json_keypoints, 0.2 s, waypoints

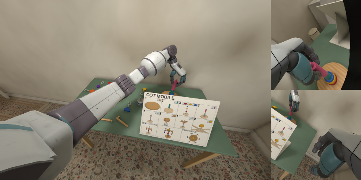R 617 -408 362, 0 0 -100, 92 38 0, 38, tips 21 29 153, 34 87 154, 9 87 154. L 901 55 187, 1 0 -100, 10 99 0, 19, tips 22 -39 152, 34 -80 154, 9 -79 154. Base. Head 30 42. Camera 218 42 646, 64 37 -67, 50 -87 0
{"right": {"points": [617.4, -408.6, 482.0, 590.6, -419.6, 361.9, 644.1, -397.2, 362.0], "thumb": [21.0, 28.6, 153.1], "index": [33.7, 87.0, 154.4], "middle": [8.8, 87.2, 154.2]}, "left": {"points": [898.9, 54.8, 306.8, 902.6, 74.2, 186.8, 898.5, 35.0, 186.8], "thumb": [22.2, -39.4, 152.5], "index": [33.5, -79.9, 154.2], "middle": [8.6, -78.6, 154.2]}, "base": [0.0, 0.0, 0.000], "head": [0.524, 0.735]}

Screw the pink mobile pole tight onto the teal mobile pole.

{"right": {"points": [617.5, -409.2, 481.0, 590.6, -419.9, 361.0, 644.1, -397.4, 361.0], "thumb": [21.2, 28.6, 153.1], "index": [33.6, 86.8, 154.6], "middle": [8.5, 86.9, 153.2]}, "left": {"points": [901.7, 55.3, 306.8, 910.7, 73.9, 186.9, 893.9, 37.3, 186.7], "thumb": [22.2, -38.8, 152.4], "index": [33.6, -80.4, 154.7], "middle": [8.7, -79.8, 154.2]}, "base": [0.0, -0.1, 0.000], "head": [0.517, 0.739]}
